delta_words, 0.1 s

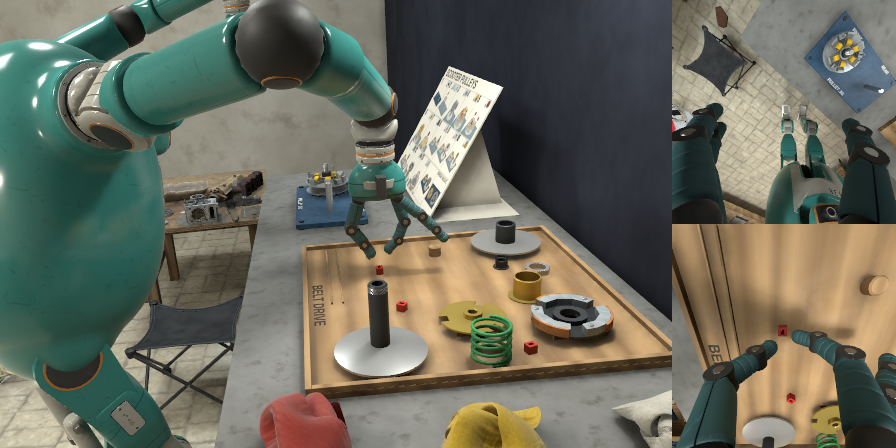R 45 384 935, 0 100 0, 99 0 12, 59, tips 0 -16 145, 12 16 146, -12 103 128. L -223 157 1469, 0 100 0, 66 0 -75, 126, tips 0 75 145, 12 -74 147, -12 -74 147. Base. Camera 441, -2 34 94, 100 7 0

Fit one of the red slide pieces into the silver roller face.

R left 2 up 1 cw 9 open 1t500500500i500500500m500500500 L right 0 B500500500
